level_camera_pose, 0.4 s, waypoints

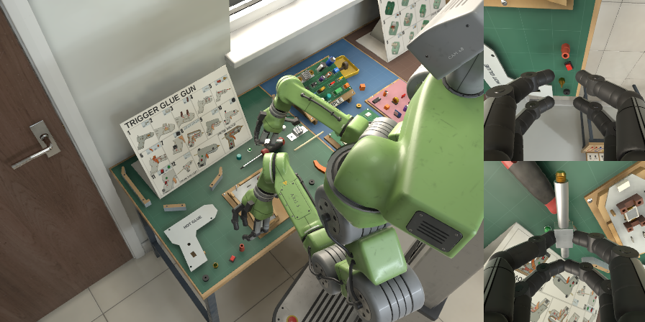R 62 1164 926, -32 95 -3, 7 -1 -100, 14, tips 19 -15 146, 18 15 146, -18 5 142, -18 -5 142. L 6 1147 574, -32 91 -25, 62 0 -78, 23, tips 18 20 147, 18 -19 146, -18 -20 146, -18 19 146. Base. Camera 2009, 0 81 58, 100 0 0
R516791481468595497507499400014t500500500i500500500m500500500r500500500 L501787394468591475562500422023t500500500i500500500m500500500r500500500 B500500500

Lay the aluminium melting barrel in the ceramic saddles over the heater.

R517793456467592477554498416000t500519491i500472486m500483491r500517491 L501787394468591474562500422023 B499501500
